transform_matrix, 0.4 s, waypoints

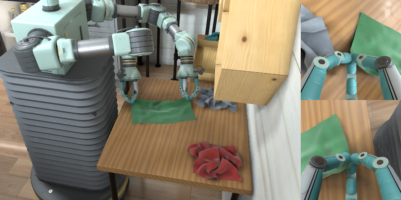R 326 -6 35, 16 -51 -85, -70 55 -46, 0, tips 0 -9 145, 5 4 143, -6 5 143. L 572 69 36, 16 -51 -85, -26 -85 46, 1, tips 0 9 144, 7 -3 144, -8 -4 145. Base. Camera 618 -999 846, -16 77 -62, 98 20 0
right matrix: -0.701 -0.696 0.155 0.326 -0.660 0.551 -0.510 -0.006 0.270 -0.460 -0.846 0.035; gripper: 0.000; thumb: 0.000 -0.009 0.145; index: 0.005 0.004 0.143; middle: -0.006 0.005 0.143
left matrix: 0.953 -0.259 0.158 0.572 -0.146 -0.848 -0.510 0.069 0.266 0.462 -0.846 0.036; gripper: 0.001; thumb: 0.000 0.009 0.144; index: 0.007 -0.003 0.144; middle: -0.008 -0.004 0.145
base: 0.000 0.000 0.000

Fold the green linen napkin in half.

right matrix: -0.706 -0.688 0.170 0.318 -0.649 0.532 -0.544 0.018 0.284 -0.494 -0.822 0.020; thumb: 0.000 0.000 0.140; index: -0.005 -0.003 0.137; middle: 0.003 -0.001 0.137
left matrix: 0.948 -0.268 0.173 0.564 -0.133 -0.825 -0.550 0.092 0.290 0.498 -0.817 0.021; gripper: 0.000; thumb: 0.000 0.000 0.140; index: -0.004 0.003 0.137; middle: 0.004 0.002 0.137
